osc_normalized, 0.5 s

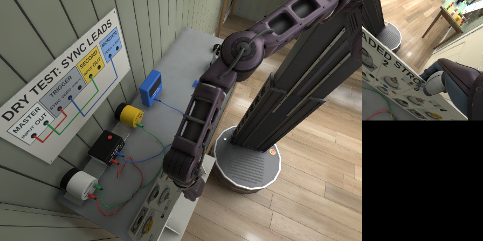R 510 -412 1040, -7 -41 -91, 16 90 -41, 0, tips 13 32 104, 20 41 105, 6 41 105, -8 35 47, -18 35 43. Base. Camera 643 -415 1644, -48 -9 -87, -27 96 5

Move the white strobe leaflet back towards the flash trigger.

[-0.076, 0.083, 0.324, -0.249, 0.037, 0.024, 0.99, 0.000, 0.000, 0.000, 0.000, 0.000, 0.000, 0.000, 0.000, 0.000, -0.006, 0.005, 0.001, 0.000, 0.000, 0.000, 0.000, 0.000, 0.000]
